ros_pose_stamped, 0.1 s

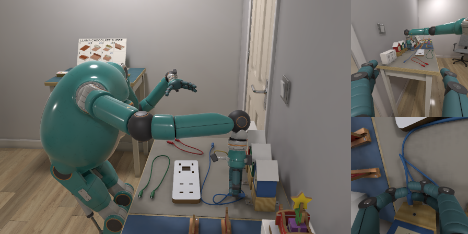R 581 -548 26, -5 -34 -94, 14 93 -35, 2, tips 0 -11 130, 12 5 132, -12 10 131. L 403 185 147, 25 -97 -7, -96 -24 -13, 126, tips 0 75 145, 12 -74 147, -12 -74 147. Base. Camera 431 -1385 623, -3 93 -37, 100 3 -2
right_pose: {position: {x: 0.5807, y: -0.5475, z: 0.0261}, orientation: {x: -0.074, y: -0.981, z: 0.176, w: 0.014}}
right_gripper: {position: 0.0018}
right_thumb: {thumb_x: 0.0000, thumb_y: -0.0115, thumb_z: 0.1299}
right_index: {index_x: 0.0115, index_y: 0.0046, index_z: 0.1323}
right_middle: {middle_x: -0.0115, middle_y: 0.0102, middle_z: 0.1310}
left_pose: {position: {x: 0.4033, y: 0.1848, z: 0.1475}, orientation: {x: 0.547, y: -0.485, z: 0.565, w: 0.382}}
left_gripper: {position: 0.1261}
left_thumb: {thumb_x: 0.0000, thumb_y: 0.0752, thumb_z: 0.1454}
left_index: {index_x: 0.0115, index_y: -0.0741, index_z: 0.1465}
left_middle: {middle_x: -0.0115, middle_y: -0.0741, middle_z: 0.1465}
base: {forward: 0.0000, left: 0.0000, turn_left: 0.000}

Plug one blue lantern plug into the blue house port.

right_pose: {position: {x: 0.5835, y: -0.5461, z: 0.0261}, orientation: {x: -0.079, y: -0.981, z: 0.175, w: 0.010}}
right_gripper: {position: 0.0000}
right_thumb: {thumb_x: 0.0000, thumb_y: -0.0070, thumb_z: 0.1274}
right_index: {index_x: 0.0115, index_y: -0.0007, index_z: 0.1289}
right_middle: {middle_x: -0.0115, middle_y: 0.0064, middle_z: 0.1293}
left_pose: {position: {x: 0.4034, y: 0.1849, z: 0.1473}, orientation: {x: 0.547, y: -0.485, z: 0.565, w: 0.382}}
